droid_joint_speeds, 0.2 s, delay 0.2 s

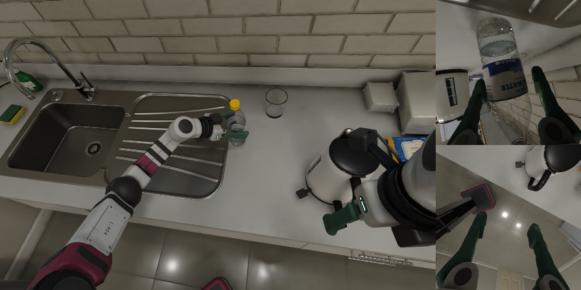R joints 111 2 11 -156 115 -31, 518 44 366, 0 0 -100, 84 -55 0, 79. L joints 21 48 49 -83 38 117, 593 466 96, 85 -15 -50, 18 98 0, 85. Torso joints 840. Camera 332 88 741, 21 47 -86, 81 -58 -12

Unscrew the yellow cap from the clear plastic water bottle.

[0.11, 0.00, -0.26, 0.01, -0.14, 2.01, 0.27, 0.01, -0.01, -0.03, 0.00, 0.00, -0.02, 0.44, 0.000]
